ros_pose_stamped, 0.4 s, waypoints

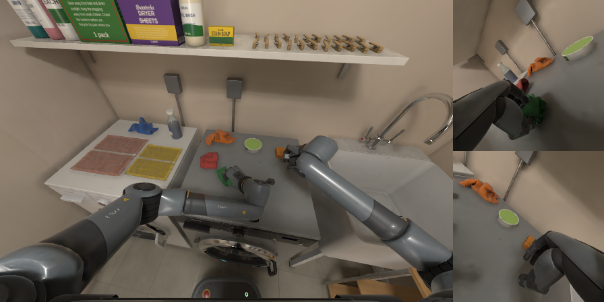R 559 -273 958, 1 1 -100, 100 -8 1, 28, tips 17 24 124, 26 69 125, 6 69 125, -15 69 121. L 532 -32 872, 28 18 -94, -79 -52 -33, 11, tips 18 -37 121, 25 -64 124, 6 -65 124, -14 -62 121. Base. Head 0 46. Camera 129 0 1478, 70 0 -72, 0 -100 0
right_pose: {position: {x: 0.5587, y: -0.2735, z: 0.9583}, orientation: {x: -0.733, y: -0.680, z: -0.006, w: 0.002}}
right_gripper: {position: 0.0284}
right_thumb: {thumb_x: 0.0171, thumb_y: 0.0241, thumb_z: 0.1235}
right_index: {index_x: 0.0255, index_y: 0.0688, index_z: 0.1248}
right_middle: {middle_x: 0.0056, middle_y: 0.0693, middle_z: 0.1246}
right_ring: {ring_x: -0.0146, ring_y: 0.0692, ring_z: 0.1207}
left_pose: {position: {x: 0.5317, y: -0.0315, z: 0.8722}, orientation: {x: -0.867, y: 0.469, z: -0.079, w: 0.148}}
left_gripper: {position: 0.0106}
left_thumb: {thumb_x: 0.0177, thumb_y: -0.0371, thumb_z: 0.1209}
left_index: {index_x: 0.0250, index_y: -0.0635, index_z: 0.1238}
left_middle: {middle_x: 0.0056, middle_y: -0.0649, middle_z: 0.1238}
left_ring: {ring_x: -0.0140, ring_y: -0.0624, ring_z: 0.1212}
base: {forward: 0.0000, left: 0.0000, turn_left: 0.000}
head: {pan: 0.001, tilt: 0.799}

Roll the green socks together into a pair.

right_pose: {position: {x: 0.5595, y: -0.2731, z: 0.9577}, orientation: {x: -0.733, y: -0.680, z: -0.006, w: 0.002}}
right_gripper: {position: 0.0283}
right_thumb: {thumb_x: 0.0172, thumb_y: 0.0242, thumb_z: 0.1235}
right_index: {index_x: 0.0254, index_y: 0.0687, index_z: 0.1248}
right_middle: {middle_x: 0.0056, middle_y: 0.0688, middle_z: 0.1248}
right_ring: {ring_x: -0.0151, ring_y: 0.0696, ring_z: 0.1214}
left_pose: {position: {x: 0.5368, y: -0.0274, z: 0.8672}, orientation: {x: -0.859, y: 0.465, z: -0.100, w: 0.190}}
left_gripper: {position: 0.0000}
left_thumb: {thumb_x: 0.0178, thumb_y: -0.0442, thumb_z: 0.1190}
left_index: {index_x: 0.0240, index_y: -0.0554, index_z: 0.1221}
left_middle: {middle_x: 0.0056, middle_y: -0.0609, middle_z: 0.1228}
left_ring: {ring_x: -0.0139, ring_y: -0.0595, ring_z: 0.1213}
